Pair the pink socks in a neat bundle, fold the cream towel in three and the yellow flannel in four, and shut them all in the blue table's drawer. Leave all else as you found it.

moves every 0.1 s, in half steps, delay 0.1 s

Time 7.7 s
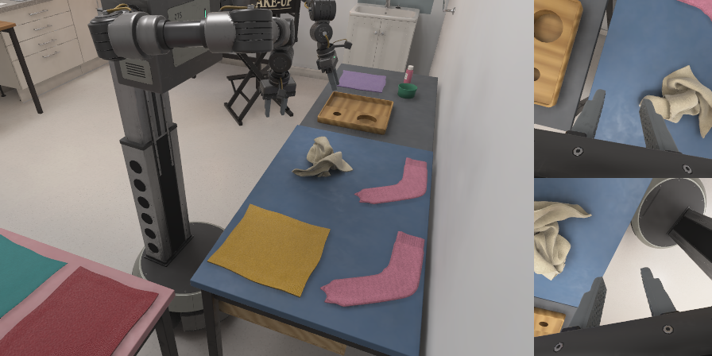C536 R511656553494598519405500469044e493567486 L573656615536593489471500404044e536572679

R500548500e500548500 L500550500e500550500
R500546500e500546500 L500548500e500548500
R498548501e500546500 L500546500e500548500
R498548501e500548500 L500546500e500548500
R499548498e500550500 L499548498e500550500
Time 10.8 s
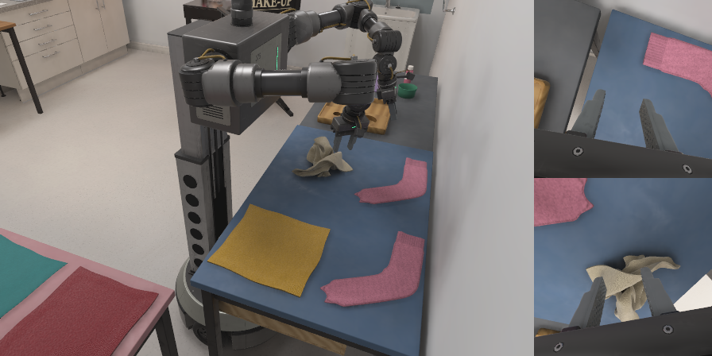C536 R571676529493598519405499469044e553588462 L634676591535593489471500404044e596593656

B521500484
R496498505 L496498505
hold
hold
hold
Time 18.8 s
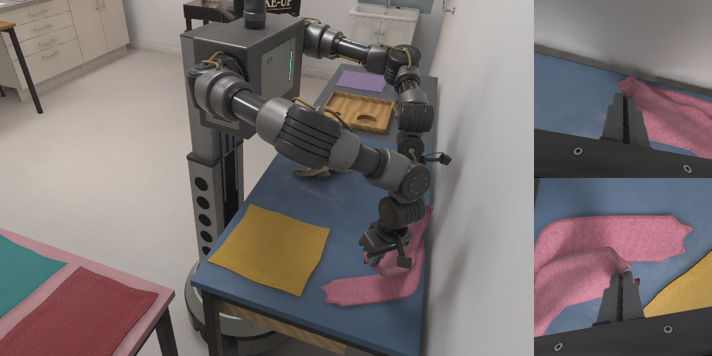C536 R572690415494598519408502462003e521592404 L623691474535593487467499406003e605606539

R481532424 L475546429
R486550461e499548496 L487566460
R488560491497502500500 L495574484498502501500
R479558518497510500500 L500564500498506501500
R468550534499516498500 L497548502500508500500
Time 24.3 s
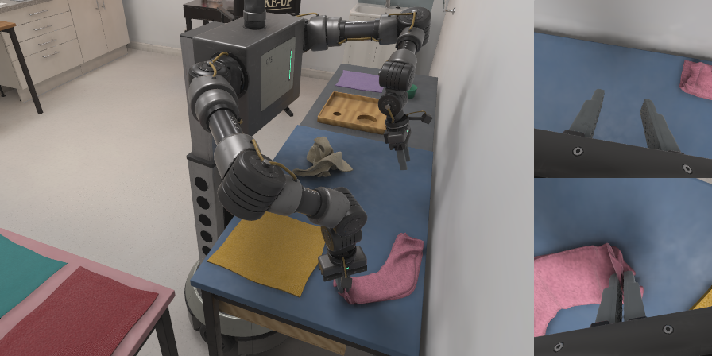C536 R557710414517599503403517481005e497610392 L617675508533593482457499410046e619584568

R523432518e521456505
R513462510
hold
hold
hold
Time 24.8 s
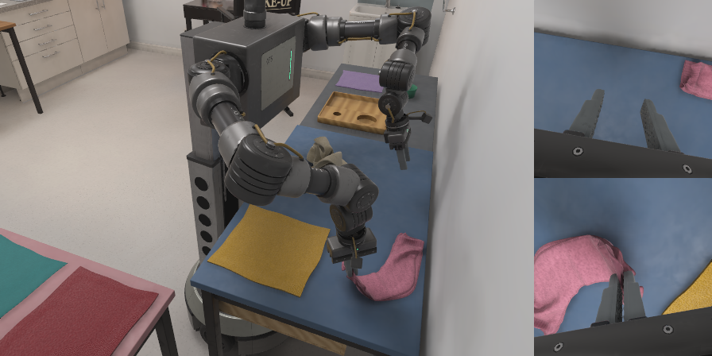C536 R561699416516599503403517481005e500602392 L617675508533593482457498410046e619584568

hold
hold
hold
hold
hold
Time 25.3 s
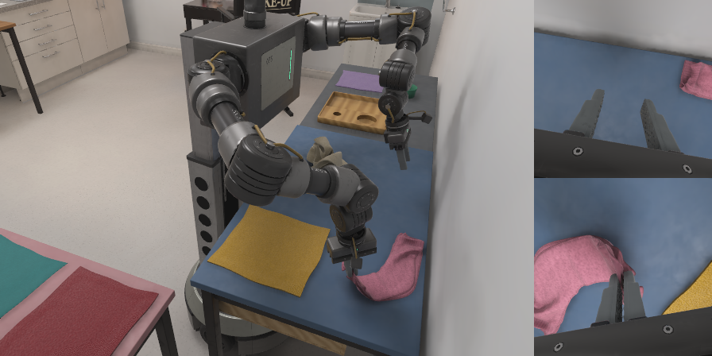C536 R561699416516599503403517481005e500602392 L617675508533593482457498410046e619584568

R522480516494486499500
R545460534486472498500
R566442548480462497500
R566444548482460499500
R565452547483460498500
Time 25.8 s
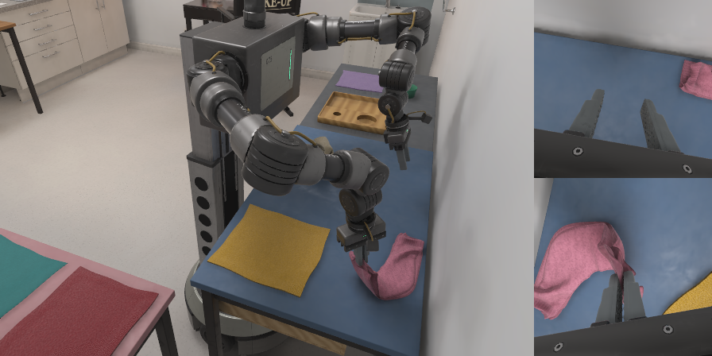C536 R569692422518598498408516463004e507598395 L617675508533593482457499410046e619584568

R562460544482460496500
R562472544482462493500
R563480545482462493500
R562494546484462492500e555490541
R563504548484460492500e554496542
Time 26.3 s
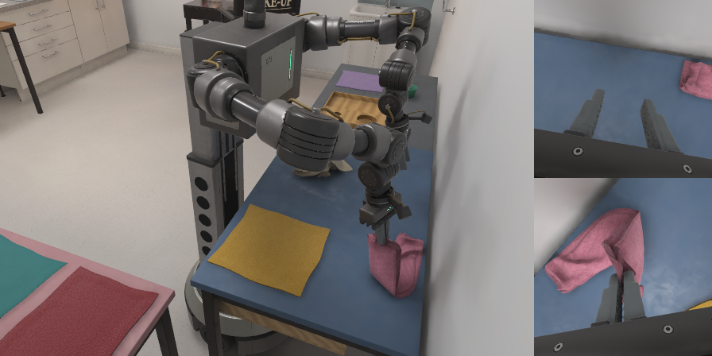C536 R583684433523597491425512435004e522592405 L617675508533593482457499410046e619584568

R567518550486460491500e552506543
R571530552486462491500
R574548552488468491500
R575562554491474492500
R567572547492480493500
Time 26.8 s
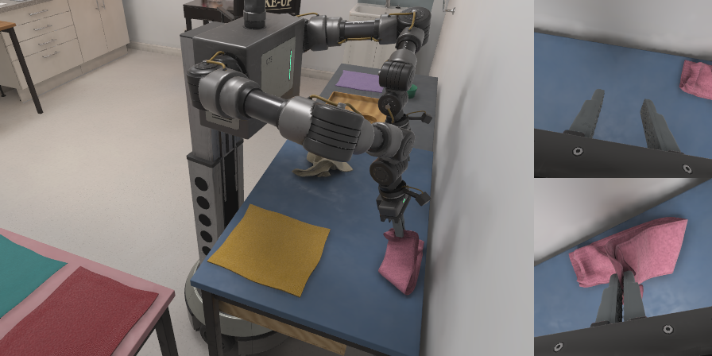C536 R600691445532594489449507415004e536595416 L617675508533593482457499410046e619584568

R558574542496486495500
R543572531498492497500
R531568522499498498530
R517542513499500498500
R506512505
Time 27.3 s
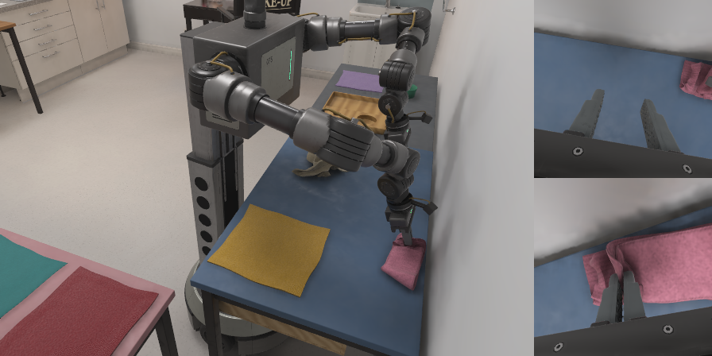C536 R611708453535593489456506410004e545609428 L617675508533593482457499410046e619584568

hold
hold
hold
hold
hold
hold
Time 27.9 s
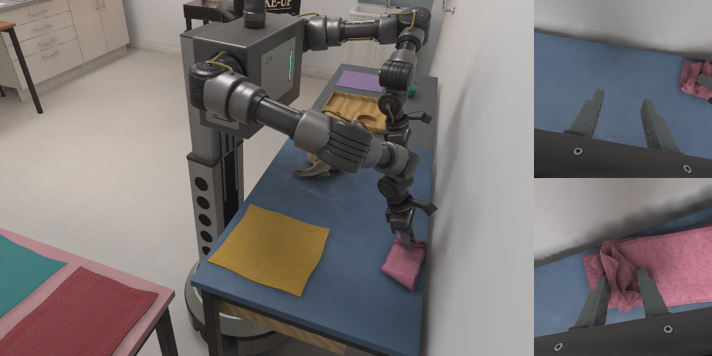C536 R611708453536593489456506410034e546610429 L617675508533593482457498410046e619584568

hold
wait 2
R498460494
R494422485502500499507e488440477
R484404462503500500500
R469424438504500502514
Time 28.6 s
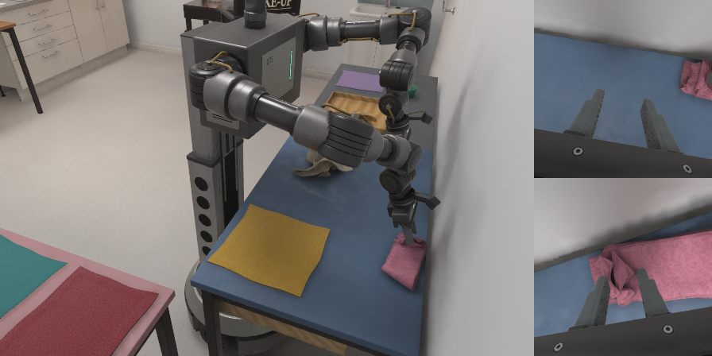C536 R611699452537592489456507410037e545605427 L617675508533593482457498410046e619584568

R461454414504500502500
R457480402504500502508
R455498396504500502500
R456502403506500501500
R470502435
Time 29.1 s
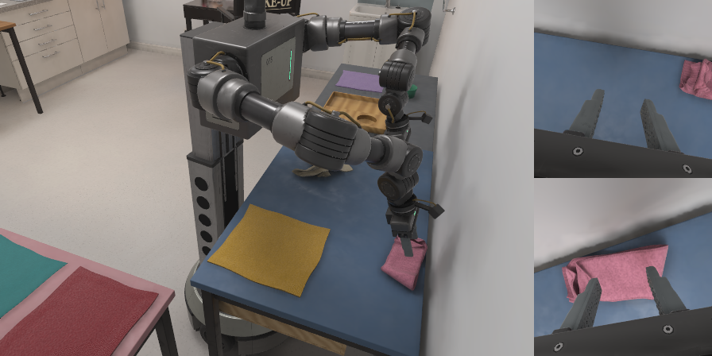C536 R602691431535593492456509411056e532597412 L617675508533593482457498410046e619584568

R484500472
R498500497
hold
hold
hold
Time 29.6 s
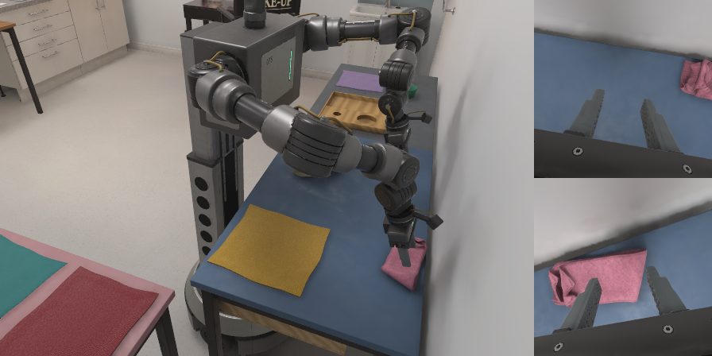C536 R599691425535593493456510411056e525597407 L617675508533593482457498410046e619584568

hold
hold
R496538501501502502500e506516505
R491574502501506502500e512544509 Le500498500
R487598502501508502500
